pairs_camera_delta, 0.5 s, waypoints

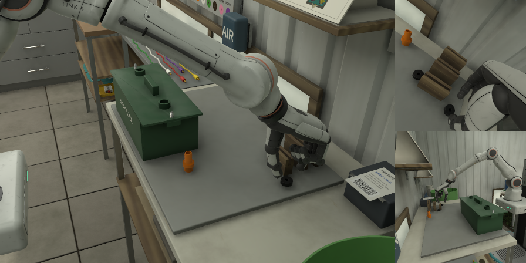R 218 83 908, 2 85 53, 92 -22 31, 24, tips 21 35 176, 22 98 178, 9 62 106, -14 57 94, -30 55 85. Base. Camera 612, 0 -85 -52

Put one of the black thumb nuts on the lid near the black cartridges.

position x=-1 y=+28 z=+18 rotation rx=+0.0 ry=-0.3 rz=-0.3 index index_x=+0 index_y=+0 index_z=+0 middle middle_x=+0 middle_y=+0 middle_z=+0 ring ring_x=+0 ring_y=+0 ring_z=+0 little little_x=+0 little_y=+0 little_z=+0 | base forward=+0 left=+0 turn_left=+0.0
